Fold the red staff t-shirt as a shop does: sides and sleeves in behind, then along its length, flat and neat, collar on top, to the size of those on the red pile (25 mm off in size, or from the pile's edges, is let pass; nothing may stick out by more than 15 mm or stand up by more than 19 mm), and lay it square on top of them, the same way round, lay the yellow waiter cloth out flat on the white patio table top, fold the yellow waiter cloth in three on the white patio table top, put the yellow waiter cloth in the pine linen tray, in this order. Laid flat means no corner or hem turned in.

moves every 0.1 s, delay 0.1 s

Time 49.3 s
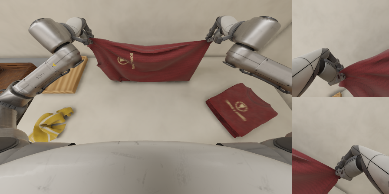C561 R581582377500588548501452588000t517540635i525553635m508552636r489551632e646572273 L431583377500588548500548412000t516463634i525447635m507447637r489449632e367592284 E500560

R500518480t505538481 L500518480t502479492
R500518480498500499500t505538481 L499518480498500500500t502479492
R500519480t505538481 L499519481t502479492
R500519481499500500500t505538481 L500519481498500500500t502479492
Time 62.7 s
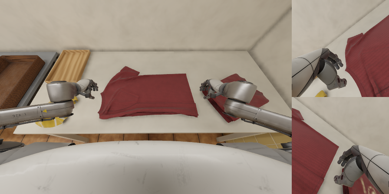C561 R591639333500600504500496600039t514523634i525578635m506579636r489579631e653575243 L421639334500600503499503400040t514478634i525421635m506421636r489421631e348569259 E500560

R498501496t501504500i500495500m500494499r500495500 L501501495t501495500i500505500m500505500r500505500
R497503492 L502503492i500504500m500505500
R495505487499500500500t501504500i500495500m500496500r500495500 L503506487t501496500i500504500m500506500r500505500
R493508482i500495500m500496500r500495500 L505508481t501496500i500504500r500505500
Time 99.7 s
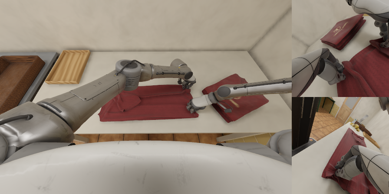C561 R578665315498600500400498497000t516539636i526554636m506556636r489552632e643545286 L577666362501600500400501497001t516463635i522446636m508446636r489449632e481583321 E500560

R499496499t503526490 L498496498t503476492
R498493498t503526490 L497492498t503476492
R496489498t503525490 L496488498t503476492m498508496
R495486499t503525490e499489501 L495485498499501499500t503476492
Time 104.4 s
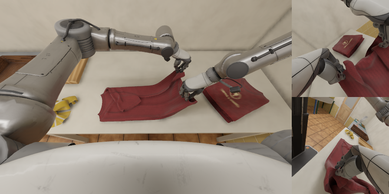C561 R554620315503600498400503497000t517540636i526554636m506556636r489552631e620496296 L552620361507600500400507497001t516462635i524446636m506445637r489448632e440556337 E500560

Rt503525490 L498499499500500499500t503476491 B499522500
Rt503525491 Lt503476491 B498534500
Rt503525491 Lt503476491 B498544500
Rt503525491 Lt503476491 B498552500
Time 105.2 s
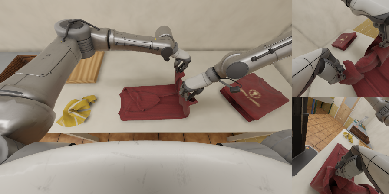C561 R554619315503600498400503497000t517540636i526554636m506556636r489552631e620496296 L552620361508600500400508497001t516462635i524446636m506445637r489448632e440556337 E500560

Rt503525490 Lt503476491 B497561500
Rt503525491 Lt503476491 B497556501
Rt503525491 Lt503476491 B497549500
Rt503525491 Lt503476491 B498539500
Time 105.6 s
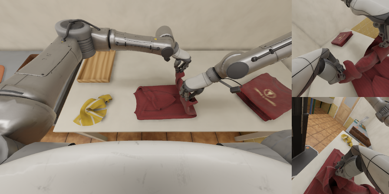C561 R554619315504600498400504497000t517540636i526554636m506556636r489552631e622496296 L553620361508600500400508497001t516462635i524446636m506445637r489448632e442556337 E500560

Rt503525491 Lt503476491 B499529500
Rt503525491 Lt503476491 B499517500
Rt503525490 Lt503476491
Rt503525490 Lt503476491
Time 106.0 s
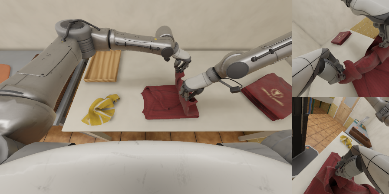C561 R555619315504600498400504497000t517540636i526554636m506556636r489552631e622496296 L553620361508600500400508497001t516462635i524446636m506445637r489448632e442556337 E500560

Rt503525490 Lt503476491
Rt503525491 Lt503476491
Rt503525491 Lt503476491
Rt503525491 Lt503476491
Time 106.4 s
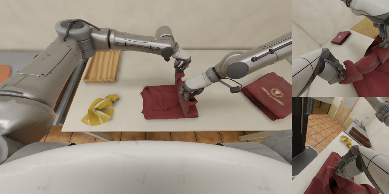C561 R554620315503600498400503497000t517540636i526554636m506556636r489552631e620496296 L552620361508600500400508497001t516462635i524446636m506445637r489448632e440556337 E500560

Rt503525491 Lt503476491
Rt503525491 Lt503476491
Rt503525491 Lt503476491
Rt503525490 Lt503476491
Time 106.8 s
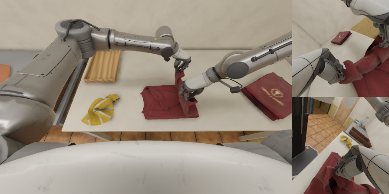C561 R554620315503600498400503497000t517540636i526554636m506556636r489552631e621496296 L552620361508600500400508497001t516462635i524446636m506445637r489448632e440556337 E500560

Rt503525490 Lt503476491
Rt503525490 Lt503476491
Rt503525491e499502502 Lt503476491
Rt503525491 Lt503476491
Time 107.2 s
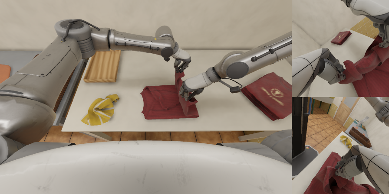C561 R554619315503600498400503497000t517540636i526554636m506556636r489552631e620495296 L552620361508600500400508497001t516462635i524446636m506445637r489448632e440556337 E500560

Rt503525491e496500504 Lt503476491
R497500499t503525491 L498500499t503476491
R495501499t503525491 L495501499t503476491
R492503498t503525491e483497515 L492502498500500499500t503476491
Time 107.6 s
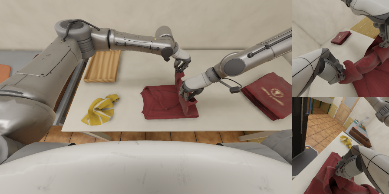C561 R553620315503600498400503497000t517540636i526554636m506556636r489552631e617494298 L552620361508600500400508497001t516462635i524446636m506445637r489448632e440557337 E500560

R490505498501500499500t503525490e472494522 L490504498500500498500t503476491
R486507499501500498500t503525490e469497524 L487507499500500498500t503476491
R484509499501500497500t503525490e469501524 L485508499500500498500t503476491
R483511498t503525491e467503523 L483509499501500498500t503476491
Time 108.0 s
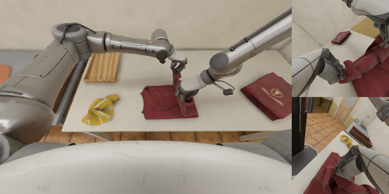C561 R548624315506600500400506497000t517540635i526554636m506556636r489552631e604492308 L547623361511599500401511497001t516462635i524445636m506445637r489448632e434559336 E500560

R482512498500500498500t503525491e466504523 L483511498501500498500t503476491
R482512497500500498500t503525491 L482512498500500498500t503476491
R482512498501500498500t503525491 L482512498500500498500t503476491
R482513498501500498500t503525491 L482513498500500498500t503476491
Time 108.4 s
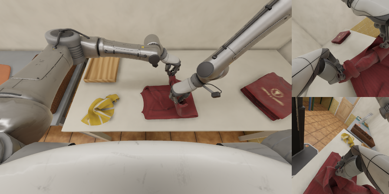C561 R541629314509600500400509497000t517540636i526554636m506556636r489552631e588494318 L540629361514599500401514497001t516462635i524445636m506445637r489448632e427564335 E500560

R483513498t503525490 L484513499500500498500t503476491
R484513498500500498500t503525490 L484514499500500498500t503476491
R485513498500500498500t503525490 L485514498t503476491
R484514498501500498500t503525491 L484514498500500499500t503476491
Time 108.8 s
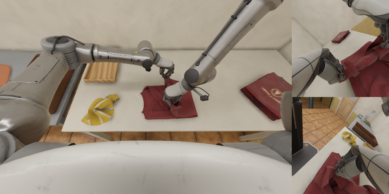C561 R535635314512599500401512497000t517540635i526554636m506556636r489552631e573498324 L533635361516599501401516497001t516462635i524445636m506445637r489448632e420568333 E500560

R484514498501500498500t503525491 L484514498500500498500t503476491
R485514497500500498500t503525491 L485515498t503476491
R485514497500500498500t503525491 L485515499500500499500t503476491
R486514498t503525490e478515507 L486515499500500499500t503476491
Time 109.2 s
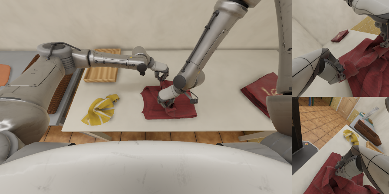C561 R528642314515599500401515497000t517540636i526554636m506556636r489552631e559503328 L527642361519598500402519497001t516462635i524445636m506445637r489448632e415572330 E500560

R486514498501500499500t503525490e480516506 L487515498t503476491
R486515498501500498500t503525490e478516505 L487515498t503476491
R486516498t503525491e478516505 L486515498500500499500t503476491e493505496
R486515498500500499500t503525491e476516503 L486515498t503476491
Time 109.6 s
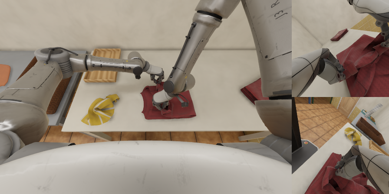C561 R522649313517598500402517497000t517540636i526554636m506556636r489552631e549510330 L521649361520598500402520498001t516462635i524445636m506445637r489448632e411575328 E500560

R487515498500500499500t503525491e475514502 L487515498t503476491
R489515498500500498500t503525491e475515500 L488515498t503476491
R490514499t503525490e479515500 L490514499500500499500t503476491
R491513498501500499500t503525490e486514501 L491512499t503476491
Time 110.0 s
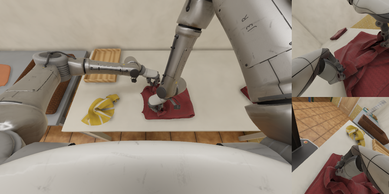C561 R517656313520598500402520497000t517540636i526554636m506556636r489552631e537516331 L516656361521598500402521498001t516462635i524445636m506445637r489448632e409579326 E500560

R493511498t503525490e489512501 L493510499501500499500t503476491
R496508498t503525491 L495509498t503476491
R497506499t503525491 L497506498t503476491
R498504499t503525491 L498503499t503476491
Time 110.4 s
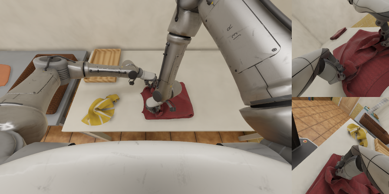C561 R514660313520598501402520498000t517540636i526554636m506556636r489552631e533521331 L513660361522597501403522498001t516462635i524445636m506445637r489448632e407581324 E500560

R499502499t503525491 L499502499500500500500t503476491
Rt503525491 Lt503476491
Rt503525490 Lt503476491
Rt503525490 Lt503476491
Rt503525491 Lt503476491
Rt503525491 Lt503476491
Rt503525491 Lt503476491
Rt503525491 Lt503476491
Rt503525490 L502500499t503476491
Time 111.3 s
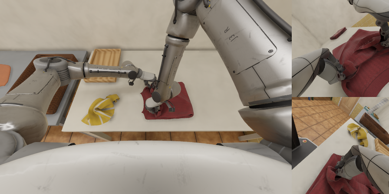C561 R514661313520598501402520497000t517540636i526554636m506556636r489552631e533521331 L513661361522597501403522498001t516462635i524445636m506445637r489448632e407582324 E500560

Rt503525490 Lt503476491
Rt503525491 L501499498t503476491
Rt503525491 Lt503476491
R500499499t503525491 Lt503476491
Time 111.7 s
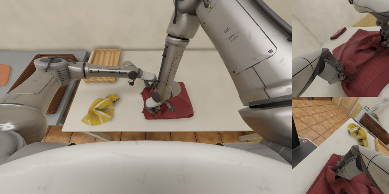C561 R514661313520598501402520497000t517540636i526554636m506556636r489552631e533521331 L513661361522597501403522498001t516462635i524445636m506445637r489448632e407582324 E500560

Rt503525491 Lt503476491
R501500499500500499500t503523491i496488495m500493496r500501500 Lt502478492i498512495m500508496r500499500
R501500499500499498500t501511495i498499499m501502498r500509501 L501500499500499500500t501489496i501502499m500498498r500491500
R501500500500499498500t499494498i500514500m501512499r500517501 L500500498t499505499i502487501m500488500r500483500
R500500500500500500500t498485499i499521500m500517500r500521501 L500500498500500501500t498512500i501479500m500485500r500479501
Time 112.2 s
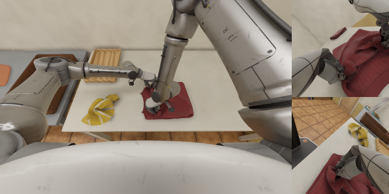C561 R514661313522598501403522497000t517541635i526556636m507559636r489557632e531521330 L513661361522597501403522497002t517461634i525444636m506442636r489443632e407582324 E500560

R500500499500500502500t497482500i499520499m499516500r500513499 L500500499500500502500t497515500i500480499m500481499r500488499
R500500499500500502500t498488500i499512499m500510500r500509499 L500500499500500503500m500488499r500491499
R499501499500500503500t499497500i500503500m500504500r500505499 L499500498500500503500t499504499i500496499m500494499
R496501499500500504500 L497500498500500503500
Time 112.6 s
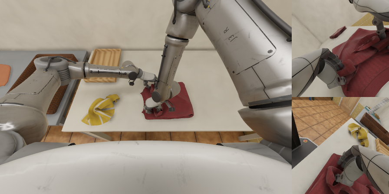C561 R514661313520598501402520497036t514524634i525577635m506576635r489574631e533522331 L512662361519598500402519497036t514475634i525423635m506423635r489426631e407581324 E500560

R495501499500500504500 L495500499500500504500t500499500i500501500
R494502499500500505500 L494500499500500505500i500499500
R493502499500500505500 L493500499500500505500t500495500i500501500m500501500r500503500
R491501499500500505500 L491500499500500505500t501491499i499504500m500502500r500504500
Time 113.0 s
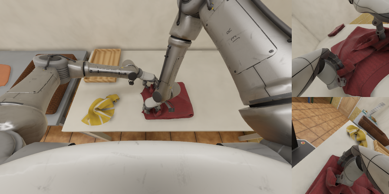C561 R511662313514599500401514497035t514525634i525576636m506577636r489577631e538525333 L510662361513599500401513497035t515474634i525423635m506423635r489424631e407579325 E500560

R489500499500501505500 L490499498500500505500t501490498i499506499m500503499
R489500499500501505500 L489499498500500505500t500494499r500503500
R489499499500500504500 L488499499500500504500t499499500i500502500m500503500r500503500
R489499499500500503500 L488498499500500503500t498509502i501497501m500499501r500496500
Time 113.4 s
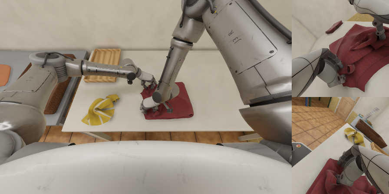C561 R506663313507600500400507497035t514525634i525576636m506577636r489577631e541527334 L505662361506600500400506497022t516465632i524428634m506426634r489428631e405577325 E500560

R488498498500500503500 L489497499500500503500t498510502i501496501m500497501
R489495498500500503500 L490496499500500503500r500495500
R491491500500500503500 L490494498500500503500m500499500
R493486504 L489490498e494489501
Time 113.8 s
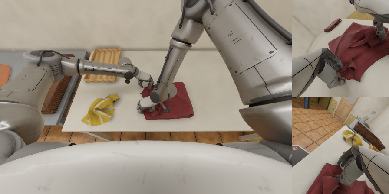C561 R501661313503600500400503497035t514525634i525576636m506577636r489577631e541526334 L499661361502600500400502497034t514474635i525424635m506423635r489424631e403574325 E500560

R495481508500500502500 L487485499500500502500e492485501
R499476510 L484481499e489485499
R504475511 L480479498e483484495
R509474512 L477478498e482483494
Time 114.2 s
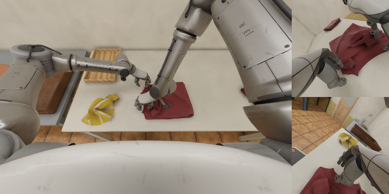C561 R499653317501600500400501497035t514525634i525576636m506577636r489577631e545517332 L493654361500600501400500497035t514475635i525424635m506424635r489423631e396567323 E500560

R515475511 L475477499e482483493
R521478510 L475478499e482483492
R524483508 L477481499
R524487505 L481485499
